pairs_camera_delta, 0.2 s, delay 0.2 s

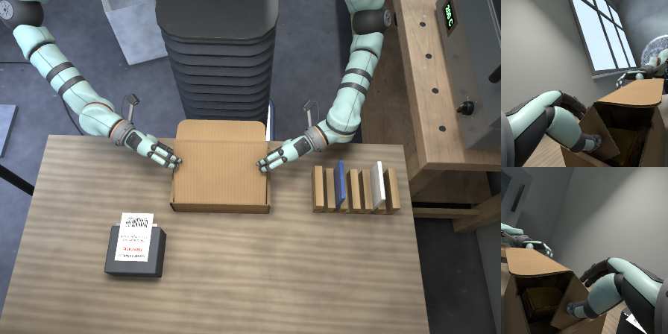R -187 -25 928, 74 35 57, 40 45 -80, 41, tips 13 13 105, 18 66 106, 3 66 105. L 36 -16 931, -75 31 58, 43 -43 79, 37, tips 13 -14 104, 18 -64 105, 4 -64 105. Camera 977, 1 -39 -92

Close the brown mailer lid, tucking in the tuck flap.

R: position x=+12 y=-61 z=-33 rotation rx=-3.1 ry=+0.0 rz=+0.1 grip=+16 thumb thumb_x=+0 thumb_y=-8 thumb_z=-1 index index_x=+0 index_y=+9 index_z=+0 middle middle_x=+0 middle_y=+8 middle_z=+0 | L: position x=-1 y=+0 z=+1 rotation rx=+0.1 ry=+0.0 rz=-0.1 grip=-15 thumb thumb_x=+0 thumb_y=-7 thumb_z=+0 index index_x=+0 index_y=+3 index_z=+0 middle middle_x=+0 middle_y=+2 middle_z=-1
